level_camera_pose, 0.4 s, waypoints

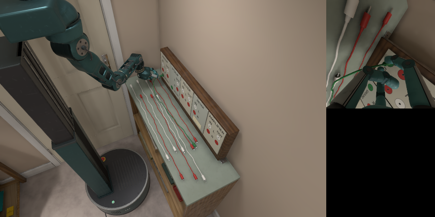R -65 937 1072, 70 64 32, 58 -77 27, 30, tips 0 30 107, 17 10 152, -17 10 152. Base. Camera 1864, -2 77 64, 100 2 0
R484734518570564532558423527030t500500500i500500500m500500500 B500500500

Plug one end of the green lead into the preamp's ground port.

R484734518570564532558423527003i487492497m515492497
